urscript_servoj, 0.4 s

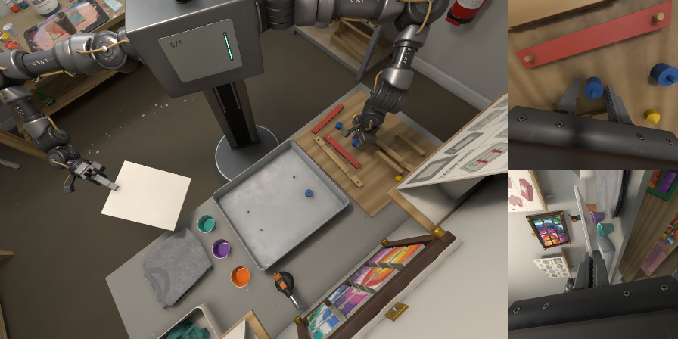R joints 50 101 -99 114 17 33 -32, 384 -450 200, 63 71 -31, -14 -29 -95, 3. L joints 90 70 -123 109 -58 -10 -149, 379 486 31, 0 0 -100, -100 9 0, 40. Torso joints 772. Base. Camera 757 89 915, -39 -4 -92, 22 97 -14
servoj([0.8643, 1.7612, -1.7271, 1.9924, 0.3050, 0.5808, -0.5670]) # right
rq_move(248) # right
servoj([1.5746, 1.2249, -2.1526, 1.9081, -1.0171, -0.1784, -2.5987]) # left
rq_move(163) # left
set_torso([0.772])
set_base([0.000, 0.000, 0.0000])

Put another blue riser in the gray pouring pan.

servoj([0.8644, 1.7603, -1.7299, 1.9914, 0.3110, 0.5833, -0.5650]) # right
rq_move(255) # right
servoj([1.5523, 1.2187, -2.1548, 1.8950, -0.9936, -0.1865, -2.6087]) # left
rq_move(255) # left
set_base([0.000, 0.000, -0.0001])
